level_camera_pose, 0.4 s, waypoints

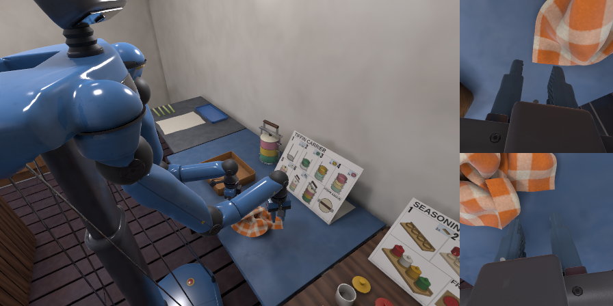R 158 835 691, 4 100 1, 99 -4 12, 30. L -38 860 815, 1 100 2, -26 2 -97, 30. Base. Camera 1749, -4 57 82, 100 6 0
R539709423504600501599496512030 L490715454501600502474502403030 B500500500

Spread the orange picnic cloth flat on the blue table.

R544721431500600500600500499030 L492726452500600500483500401030
